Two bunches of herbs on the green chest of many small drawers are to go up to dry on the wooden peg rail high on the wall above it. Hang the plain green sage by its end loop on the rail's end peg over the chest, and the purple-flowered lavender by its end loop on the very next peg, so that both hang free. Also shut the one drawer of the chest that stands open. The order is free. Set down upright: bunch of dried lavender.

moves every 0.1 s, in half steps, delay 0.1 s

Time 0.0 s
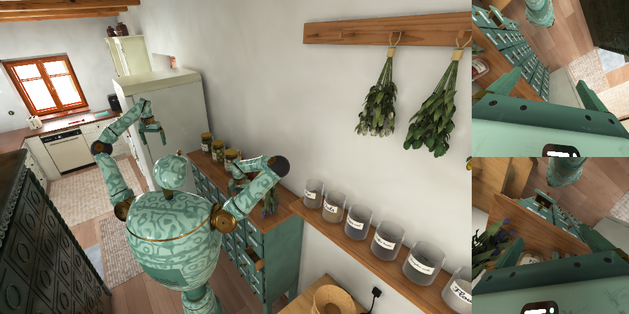C530 R492713496500600501402500521110e535628445 L377635534499600500402499520110e331615489

hold
R500494500 L500494500
R500484500e494476498 L500482500e500484500
R501468498e490454500 L500468497e496468502
R500454497e491444499 L500454497e499456502
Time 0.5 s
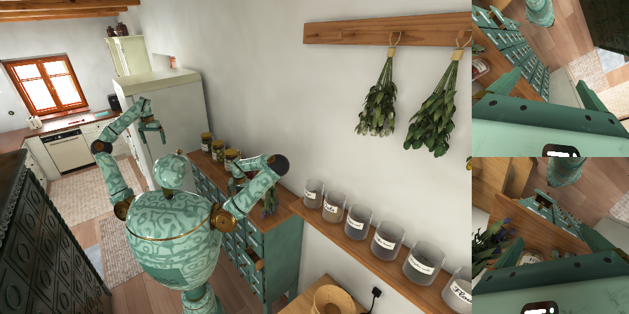C530 R492710496500600501402500521110e534626445 L377633534499600500402499520110e332614489

R498444499e492446494 L498446499e507452497
R498446499e492448494 L498446499e508452496
R500456500e496454499 L501454498e501456498
R500460500e497456500 L501458498e499458502
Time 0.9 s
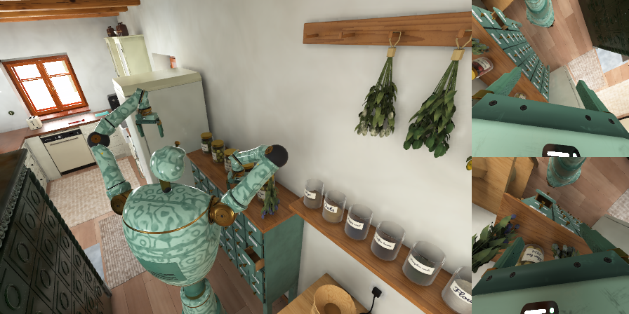C530 R492699496500600501402500521110e533615444 L377622533499600500402499520110e332604489

R500460500e497456500 L500460500e499460502
R500458500e497456498 L499460502e499460502
R500458500e497456500 L498460499e499460502
R500466497e498458503 L500466497e492464504
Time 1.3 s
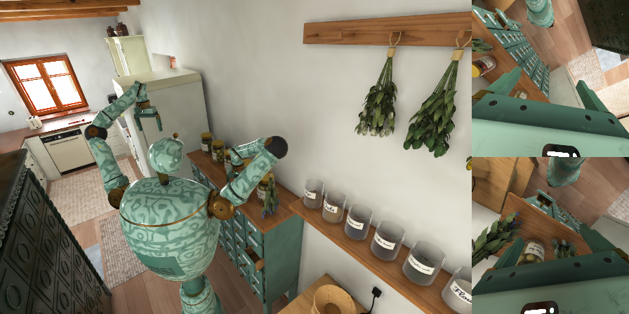C530 R492691496500600501402500521110e532605444 L377613534499600500402499520110e332595489

R500480497e498468506 L501480498e491476506
R500494500
hold
hold
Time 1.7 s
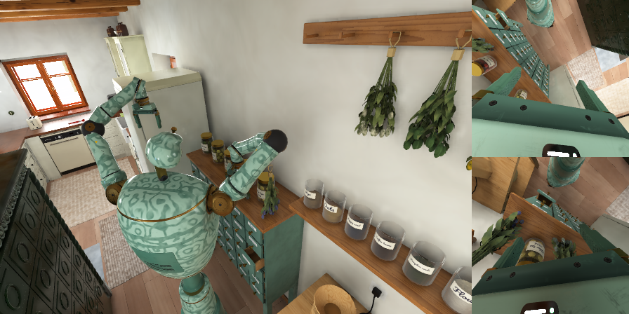C530 R492687496500600501402500521110e532599445 L377610534499600500402499520110e331590490

hold
L500498497
E500490
E500466
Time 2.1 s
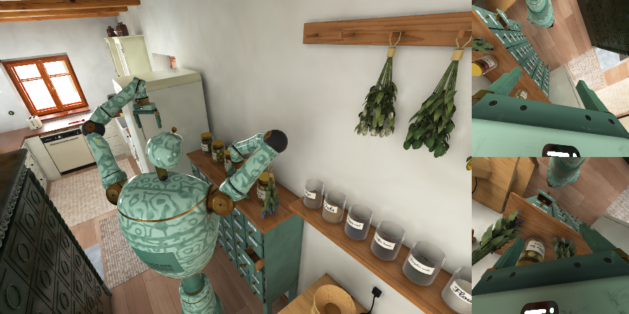C530 R492687496500600501402500521110e532599445 L377610533499600500402499520110e331590490

E500439
E500425
E500432
hold
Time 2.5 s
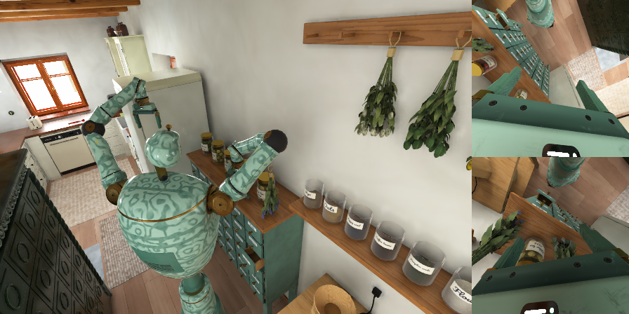C530 R492687496500600501402500521110e532599445 L377610534499600500402499520110e331590490

hold
hold
hold
hold
